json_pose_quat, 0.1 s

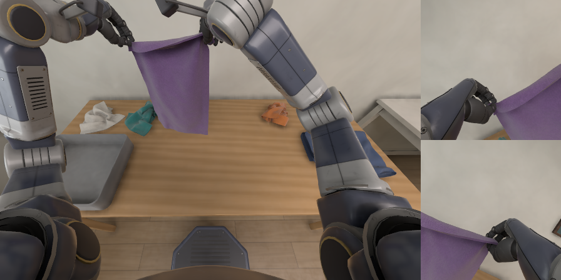R 578 12 1283, 56 19 -81, 82 -4 57, 0, tips 16 51 120, 27 57 126, 4 54 124, -13 50 122, -28 52 110. L 579 238 1281, 56 -19 -81, -83 -3 -56, 0, tips 17 -47 121, 22 -61 127, 4 -57 126, -13 -49 122, -28 -51 109. Base. Head 0 52. Camera 110 1 1425, 62 0 -79, 0 -100 0
{"right": {"position": [0.578, 0.012, 1.283], "rotation": [0.141, 0.663, 0.680, 0.279], "gripper": 0.000, "thumb": [0.016, 0.051, 0.120], "index": [0.027, 0.057, 0.126], "middle": [0.004, 0.054, 0.124], "ring": [-0.013, 0.050, 0.122], "little": [-0.028, 0.052, 0.110]}, "left": {"position": [0.579, 0.238, 1.281], "rotation": [0.141, -0.661, 0.683, -0.277], "gripper": 0.000, "thumb": [0.017, -0.047, 0.121], "index": [0.022, -0.061, 0.127], "middle": [0.004, -0.057, 0.126], "ring": [-0.013, -0.049, 0.122], "little": [-0.028, -0.051, 0.109]}, "base": [0.000, 0.000, 0.000], "head": [-0.002, 0.902]}

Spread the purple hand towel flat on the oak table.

{"right": {"position": [0.565, 0.003, 1.281], "rotation": [0.130, 0.660, 0.684, 0.282], "thumb": [0.020, 0.074, 0.106], "index": [0.020, 0.037, 0.117], "middle": [0.005, 0.045, 0.120], "little": [-0.027, 0.053, 0.110]}, "left": {"position": [0.567, 0.229, 1.279], "rotation": [0.131, -0.657, 0.689, -0.278], "thumb": [0.020, -0.074, 0.105], "index": [0.020, -0.035, 0.116], "middle": [0.005, -0.045, 0.120]}, "head": [0.000, 0.902]}
